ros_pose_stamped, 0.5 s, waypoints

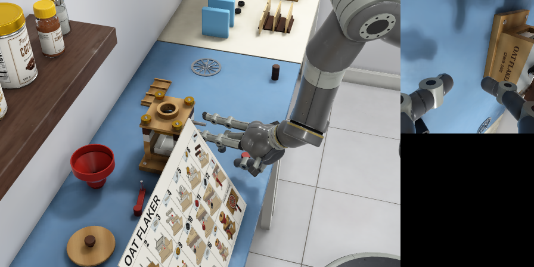R 555 92 71, 68 -17 -72, 73 7 68, 36, tips 0 -31 176, 30 122 159, 0 29 178, -30 122 159. Base. Camera 236 1090 1098, 28 -68 -67, -93 -38 -1
pose: {position: {x: 0.5552, y: 0.0918, z: 0.0705}, orientation: {x: 0.654, y: 0.656, z: 0.194, w: 0.323}}
gripper: {position: 0.0361}
thumb: {thumb_x: 0.0000, thumb_y: -0.0308, thumb_z: 0.1758}
index: {index_x: 0.0303, index_y: 0.1221, index_z: 0.1593}
middle: {middle_x: 0.0000, middle_y: 0.0286, middle_z: 0.1782}
ring: {ring_x: -0.0303, ring_y: 0.1221, ring_z: 0.1594}
base: {forward: 0.0000, left: 0.0000, turn_left: 0.000}

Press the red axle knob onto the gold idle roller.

pose: {position: {x: 0.5170, y: 0.0707, z: 0.0591}, orientation: {x: 0.605, y: 0.786, z: 0.006, w: 0.128}}
gripper: {position: 0.0354}
thumb: {thumb_x: 0.0000, thumb_y: -0.0304, thumb_z: 0.1758}
index: {index_x: 0.0303, index_y: 0.1261, index_z: 0.1554}
middle: {middle_x: 0.0000, middle_y: 0.0291, middle_z: 0.1789}
ring: {ring_x: -0.0303, ring_y: 0.1252, ring_z: 0.1565}
base: {forward: -0.0002, left: 0.0000, turn_left: 0.001}
